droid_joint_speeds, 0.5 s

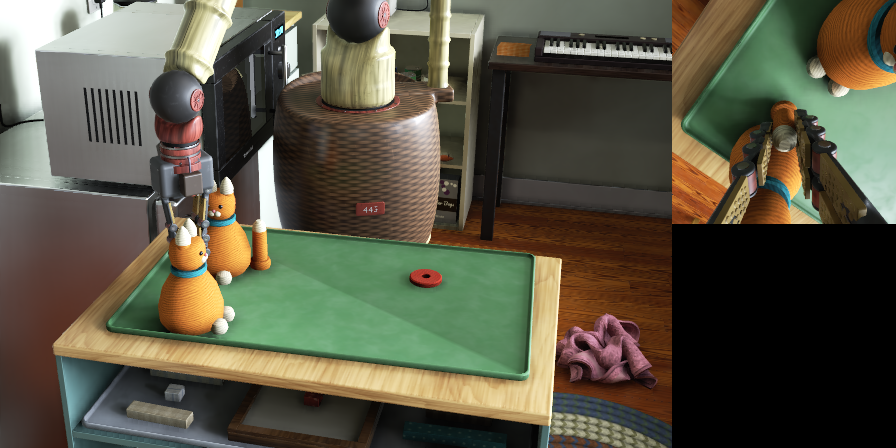R joints 35 30 30 78 -1 42 -58, 546 -379 911, 0 0 -100, -39 92 0, 23. Torso joints 268. Camera 1997 -322 1628, -90 12 -42, 13 99 0

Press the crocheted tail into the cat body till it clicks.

[0.00, 0.00, 0.00, 0.00, 0.00, 0.00, 0.00, 0.90, 0.000]
